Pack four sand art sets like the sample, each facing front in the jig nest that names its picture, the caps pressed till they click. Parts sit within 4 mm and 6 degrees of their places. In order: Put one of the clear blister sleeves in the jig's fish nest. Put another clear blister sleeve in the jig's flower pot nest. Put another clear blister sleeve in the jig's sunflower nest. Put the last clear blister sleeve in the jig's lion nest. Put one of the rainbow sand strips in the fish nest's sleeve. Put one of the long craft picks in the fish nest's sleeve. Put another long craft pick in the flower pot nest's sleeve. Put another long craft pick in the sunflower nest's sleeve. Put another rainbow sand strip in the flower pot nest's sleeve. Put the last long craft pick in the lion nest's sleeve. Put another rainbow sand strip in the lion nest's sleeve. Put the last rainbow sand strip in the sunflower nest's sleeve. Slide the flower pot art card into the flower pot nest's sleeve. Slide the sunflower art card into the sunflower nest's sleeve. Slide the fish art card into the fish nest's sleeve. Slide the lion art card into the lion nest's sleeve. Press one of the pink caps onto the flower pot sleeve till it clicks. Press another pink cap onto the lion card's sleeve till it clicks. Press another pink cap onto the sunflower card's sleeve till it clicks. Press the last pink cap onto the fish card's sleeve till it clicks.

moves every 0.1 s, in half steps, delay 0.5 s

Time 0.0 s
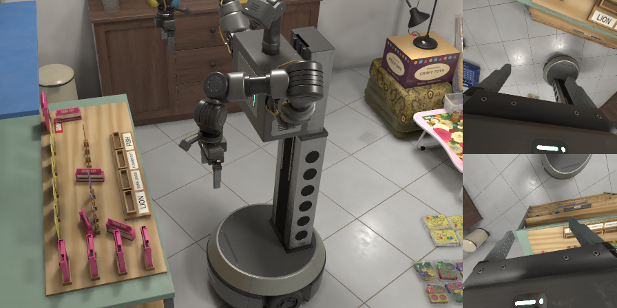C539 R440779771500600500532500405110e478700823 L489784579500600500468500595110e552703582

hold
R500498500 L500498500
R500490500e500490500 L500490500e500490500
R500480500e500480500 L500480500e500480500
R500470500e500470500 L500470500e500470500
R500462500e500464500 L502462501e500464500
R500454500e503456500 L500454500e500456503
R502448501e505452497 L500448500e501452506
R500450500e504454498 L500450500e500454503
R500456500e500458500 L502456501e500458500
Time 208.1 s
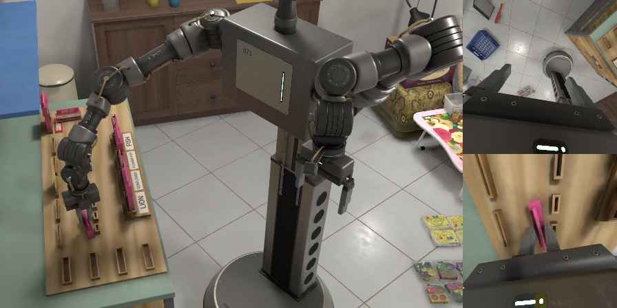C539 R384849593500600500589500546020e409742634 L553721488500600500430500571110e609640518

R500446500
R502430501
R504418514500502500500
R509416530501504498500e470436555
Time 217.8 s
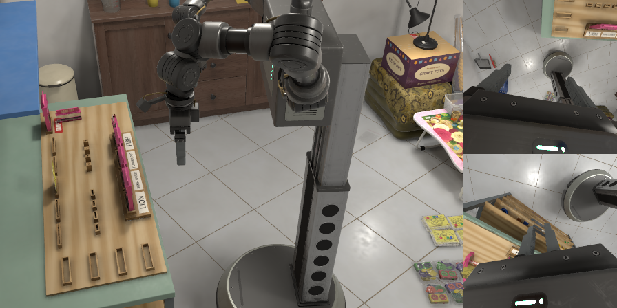C539 R462811750500600500589500455020e493716795 L461721533499600501495499600110e522640519

B534499468
B520500481
R502498497 L509498495 B507500497
B501500510
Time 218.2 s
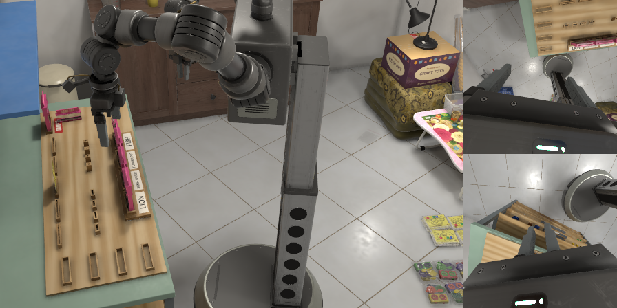C539 R454812766501600500581499441020e493716804 L418722552500600500511500599110e477640527

B502500523
R502496497 L507498495 B503500535
B505500545
R490502500 L490504500 B506500554
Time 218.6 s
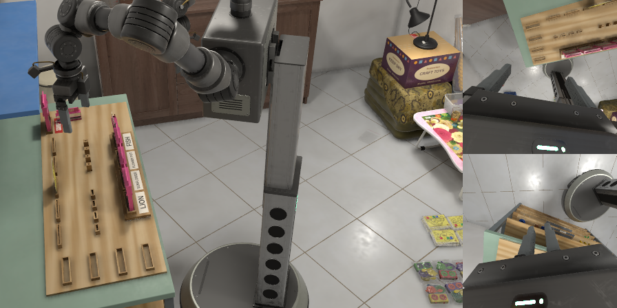C539 R451812772501600500577499436020e493716807 L401722561501600500518500598110e460640532

L496502499 B507500563
R500498497 B507500569
R505496497500498500500 L508498496 B508500575
B508501577
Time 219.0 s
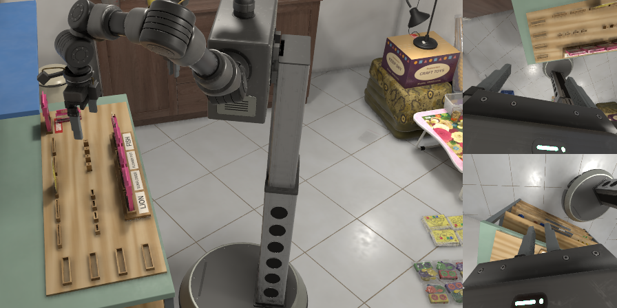C539 R440811764500600500583500444020e477716804 L412721549500600500508500600110e470640526

R498500499 L501500498 B508501578
B508501576
B509501575
B508501570
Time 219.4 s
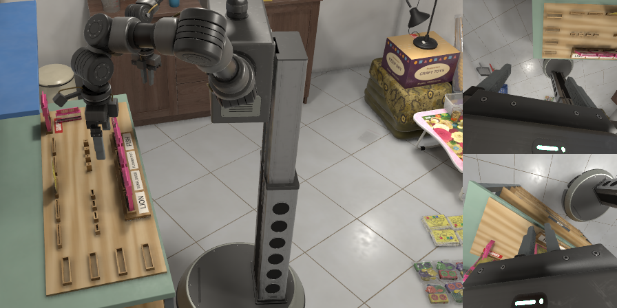C539 R414811745501600500593499462020e442716791 L431721529500600500488500599110e493640518

B507500563
R504498501 B506500554
R503500502 B505500546
L498498503 B504500536
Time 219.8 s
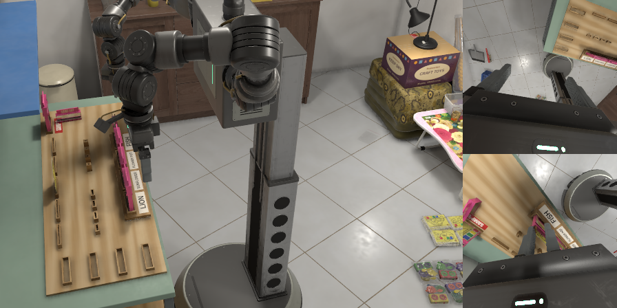C539 R393811721501600500598499482020e416716775 L454721512500600500468500595110e514640515

R499502504 B502500523
B501500512
R502500504500502500500 L498500503
hold
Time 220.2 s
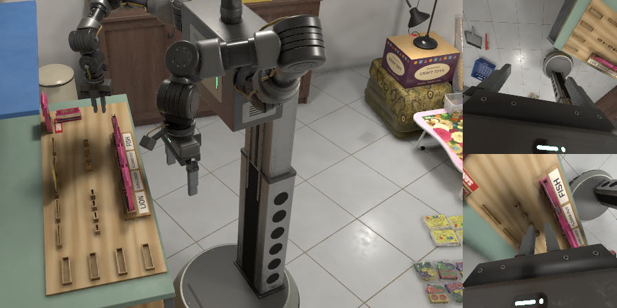C539 R380811696501600500600499500020e391716752 L477721502500600500451499587110e536640516

hold
hold
hold
R494504508500504500500
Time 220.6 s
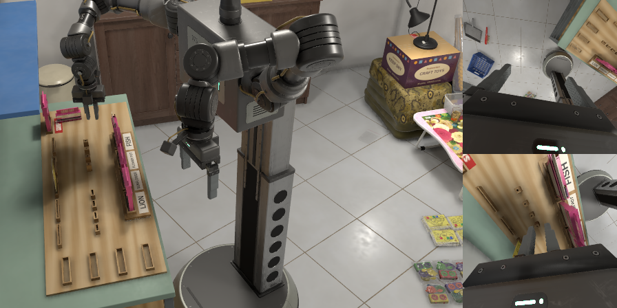C539 R376811688501600500600499506020e382716742 L484721500500600500446500584110e545640518

R488508519500510500500
R482514529500518500500
R476518537500522500500
R467524548500528500500
R461526556500534500500
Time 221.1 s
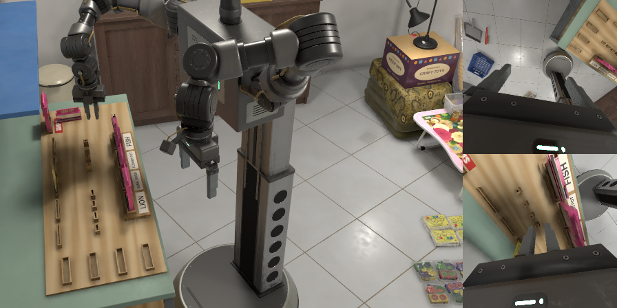C539 R376811688501600500600499505020e382716743 L484721500500600500446500584110e545640518

R459528559500536500500
R457528561500536503500
R459530562500536503500
R459530562500536500500
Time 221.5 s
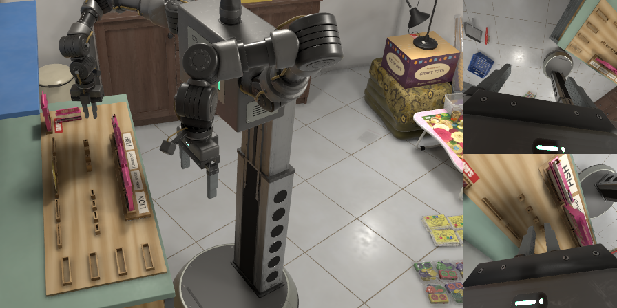C539 R372815695501600500600499492020e385717747 L484721500500600500446500584110e545640518

R459528559500536500500
R459528559502536501500
R459528559500536503500
R459530559499534502500e497506495
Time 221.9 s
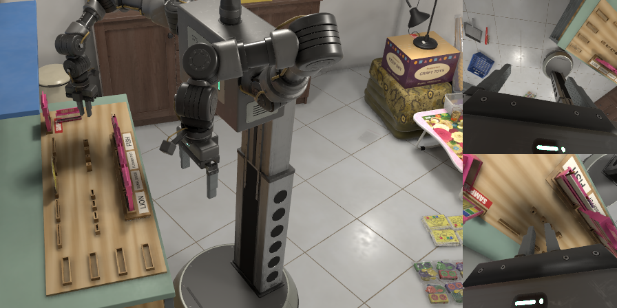C539 R365820706501600500595499470020e388718751 L484721500500600500446500584110e545640518

R460530560500536500500
R459528559502536501500
R460528560502536501500
R457528561502536501500
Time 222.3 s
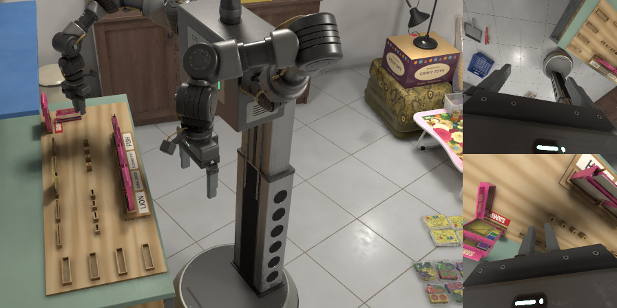C539 R355827720501600500582499443020e390720752 L484721500500600500446500584110e545640518

R457530561499536502500
R460528558499534502500
R464526553502530501500
R472522542502526501500
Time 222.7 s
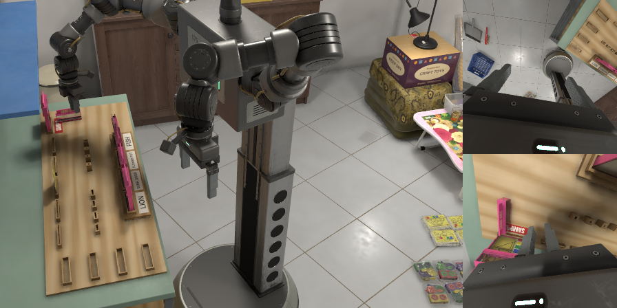C539 R347833731501600500567499426020e389722750 L484721500500600500446500584110e545640518

R480516532502520501500
R484510523502514501500
R490504513
R496502505500502500500
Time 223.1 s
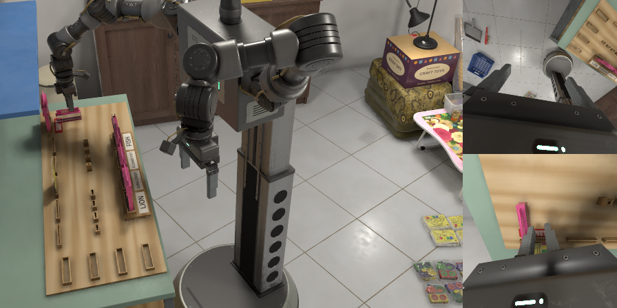C539 R339839744500600499546499411020e386729745 L484721500500600500446500584110e545640518

hold
hold
hold
hold
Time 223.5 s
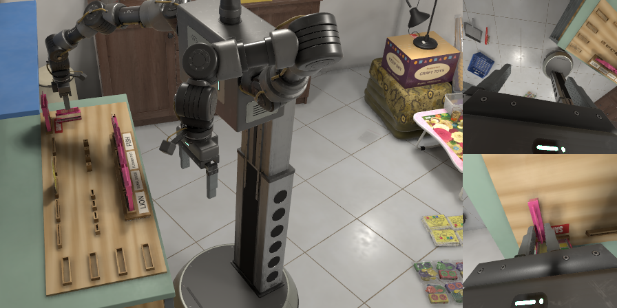C539 R333842751500600500532500405020e384736738 L484721500500600500446500584110e545640518

hold
hold
R500498497
hold
R500500500
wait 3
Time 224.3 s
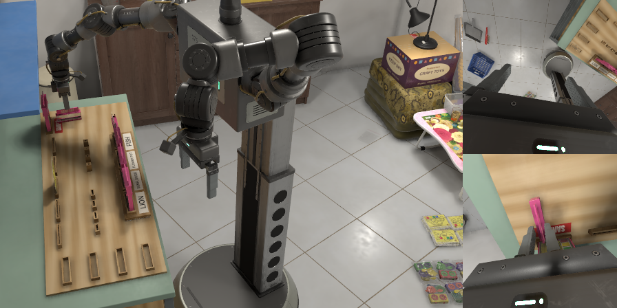C539 R333843751500600500531500405020e383736737 L484721500500600500446500584110e545640518

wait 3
R498500499500498500500
hold
R497500498500498500500
hold
R497500500500498500500
hold
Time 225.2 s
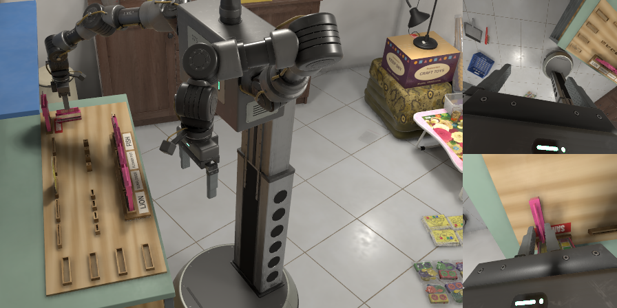C539 R333843751500600500532500405020e383736737 L484721500500600500446500584110e545640518

hold
hold
hold
hold
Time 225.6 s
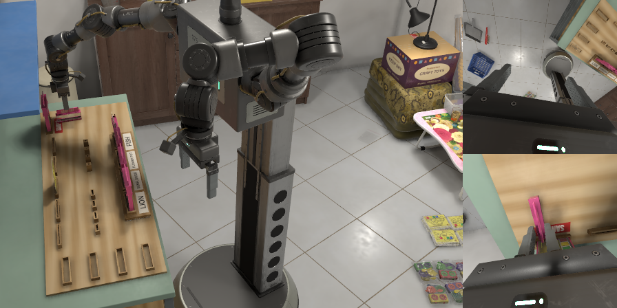C539 R332843751500600500533500405020e383737736 L484721500500600500446500584110e545640518

hold
R502512501
R503524500502498501500
R501530498
R500524500
R500514500
hold
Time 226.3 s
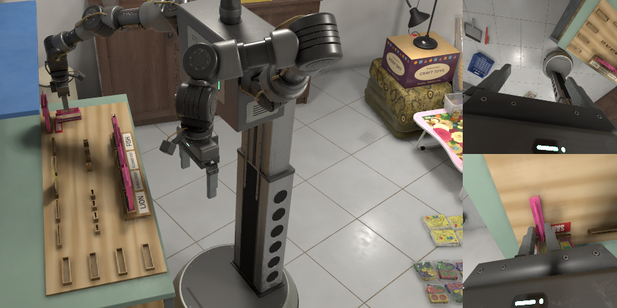C539 R332843751500600500533500406020e383738735 L484721500500600500446500584110e545640518

hold
R500498500500500500480
hold
R500500500
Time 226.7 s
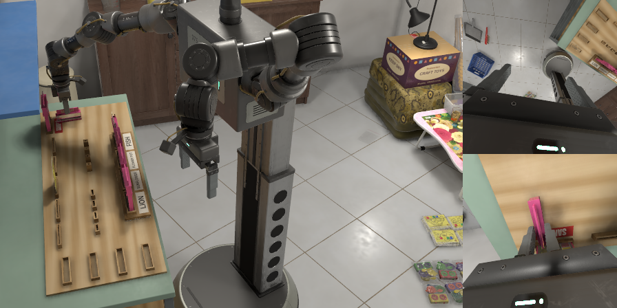C539 R333848751500600501534501406020e383742733 L484721500500600500446500584110e545640518

hold
hold
R500494500
R500488500
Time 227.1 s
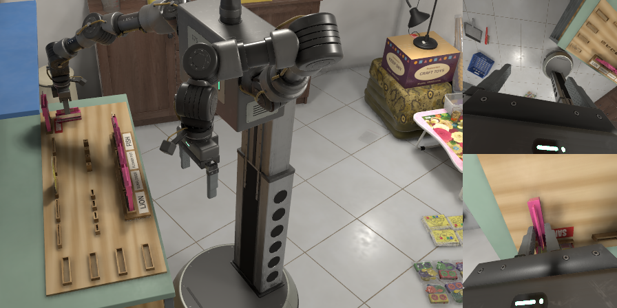C539 R333848751500600501534501406010e383743732 L484721500500600500446500584110e545640518

R505482497500496500500
R514478488500490500500
R522470482500484500500
R529466477498476499500
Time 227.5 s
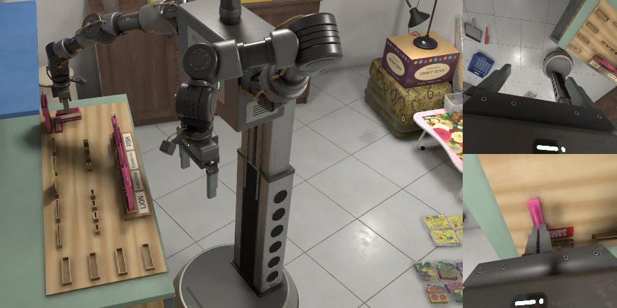C539 R333848751500600501534501406003e383742732 L484721500500600500446500584110e545640518

R538466468498470499500
R542468462500464500500e520448546
R546470460500464500500
R546470460498462499500
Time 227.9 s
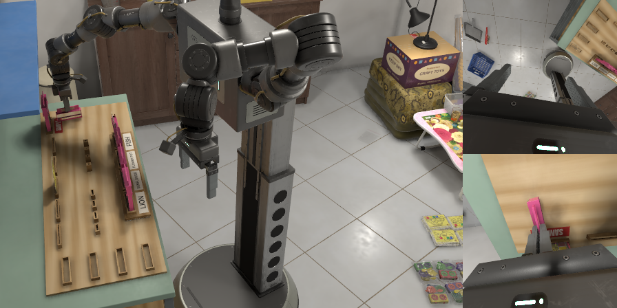C539 R335844749500600501540501408003e385735740 L484721500500600500446500584110e545640518

R545472462500462497500
R544470461500462497500
R545472459498464499500
R546472460500464500500
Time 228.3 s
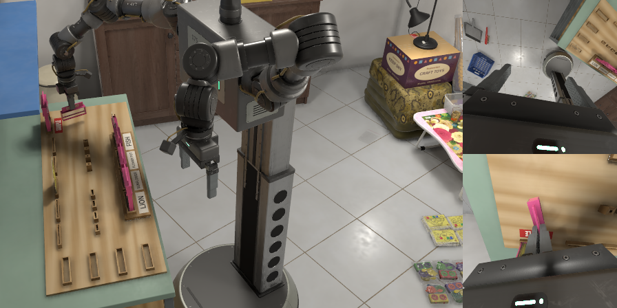C539 R343837742499600501561501421003e389725750 L484721500500600500446500584110e545640518

R546470460500462500500
R545470462500462500500
R545470462498462499500
R545472459498464499500
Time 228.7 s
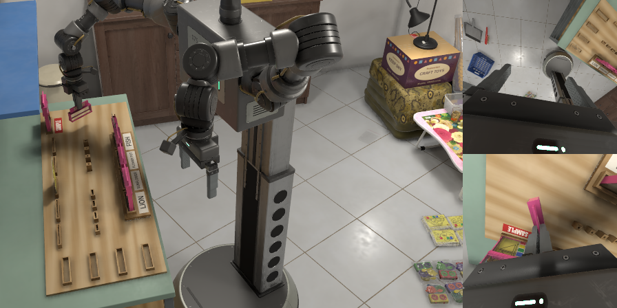C539 R351831734500600501578501438003e392721754 L484721500500600500446500584110e545640518

R546472460501464498500
R546472460501462498500
R545470462500462500500
R545470462500462500500
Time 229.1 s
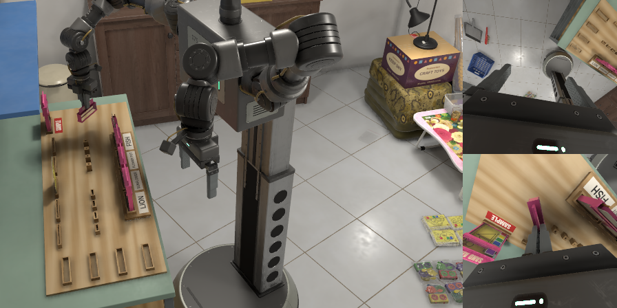C539 R361825726499600501592501461003e395717759 L484721500500600500446500584110e545640518

R545472462498464499500
R545472462500464497500
R540474465501468498500
R531480471500474500500
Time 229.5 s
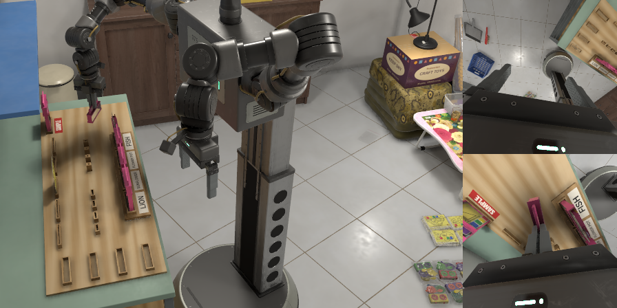C539 R371819718499600501599501487003e397716761 L484721500500600500446500584110e545640518

R524484479500480500500
R517488485500484500500
R509494492
hold
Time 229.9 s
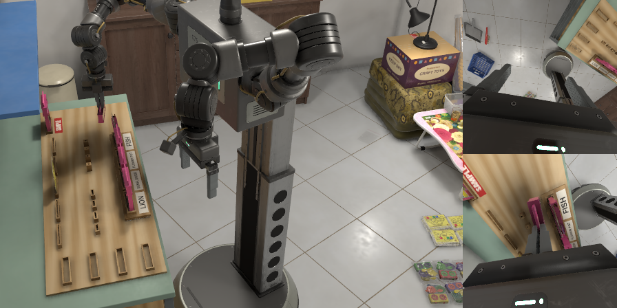C539 R381813709499600500599501516003e397715760 L484721500500600500446500584110e545640518

hold
hold
hold
hold
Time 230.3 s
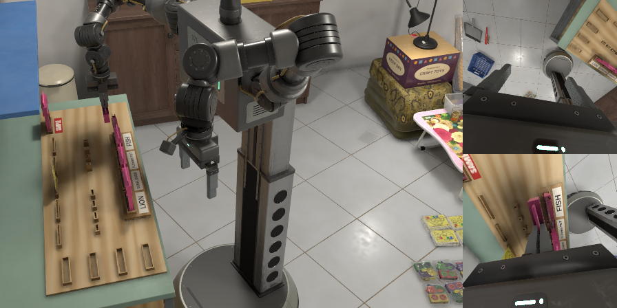C539 R385810706499600500596501527003e396715759 L484721500500600500446500584110e545640518

hold
R509500502
R518500504
R523500506498500499500
R523502506
R523502506500500497500
R522506504
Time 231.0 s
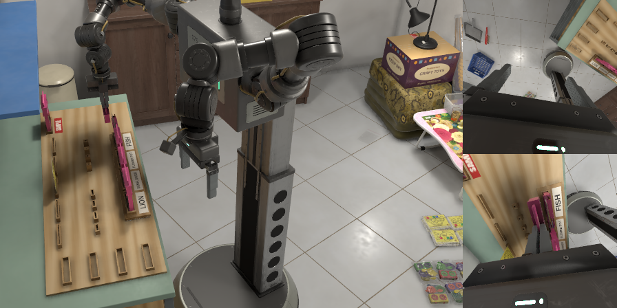C539 R385810706499600500596501527003e396715760 L484721500500600500446500584110e545640518

R513520503
R504534501
R500534500
R500528500e490504490
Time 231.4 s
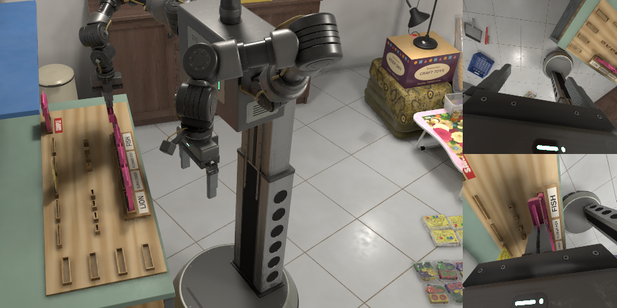C539 R389810707500600500596500527003e397715761 L484721500500600500446500584110e545640518

R500524500
R498520499
R502512501
hold
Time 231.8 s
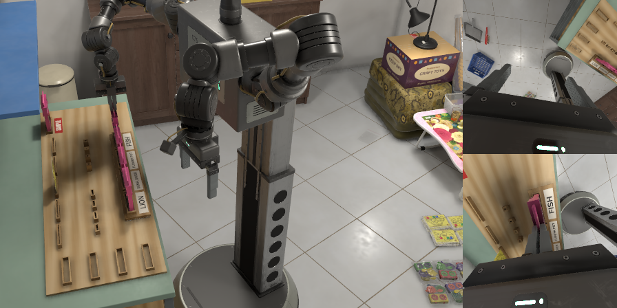C539 R392815708501600500596499527003e397716761 L484721500500600500446500584110e545640518

hold
hold
R500508500
R500514500
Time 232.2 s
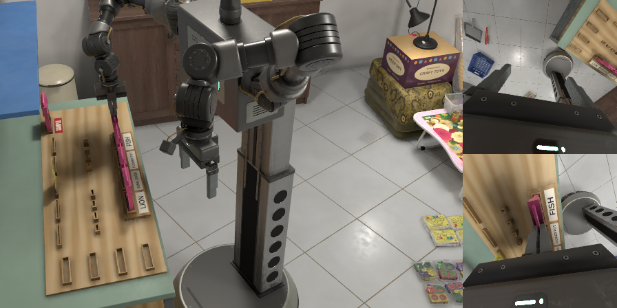C539 R392820708501600500596499527003e396717759 L484721500500600500446500584110e545640518

R500516500
R500514500
R500518500
R499520502
